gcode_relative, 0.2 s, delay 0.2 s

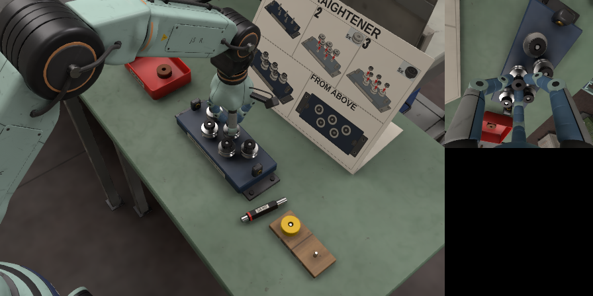R 564 -36 84, 0 0 -100, -97 25 0, 20, tips 0 -18 146, 16 9 146, -15 9 146. Base. Camera 108 -456 876, 41 40 -82, 70 -72 -1

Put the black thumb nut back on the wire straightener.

G91 G1 X-0.4 Y-0.3 Z-2.3 A0.0 B0.0 C-11.5 S5.6
M100 (index) -1.0 -0.2 0.0
